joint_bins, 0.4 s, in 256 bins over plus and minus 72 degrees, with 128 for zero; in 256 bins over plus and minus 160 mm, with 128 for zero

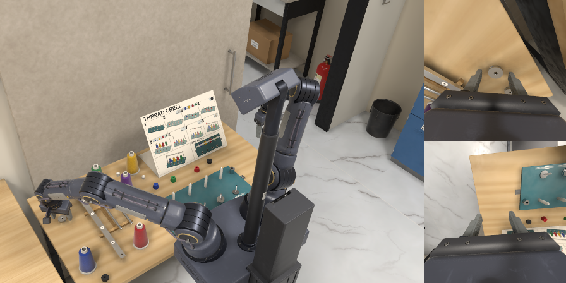R joints 4 9 -28 106 -16 57 -23, 351 -421 222, 0 0 -100, 0 100 0, 60. L joints 36 61 5 52 -9 54 -77, 584 484 19, 18 -18 -97, 70 71 0, 59. Torso joints 575. Base. Camera -654 777 1436, 58 -51 -64, -62 -78 7

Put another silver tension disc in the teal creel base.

128 128 128 128 128 128 128 140 128 129 128 128 128 128 128 45 128 128 128 128
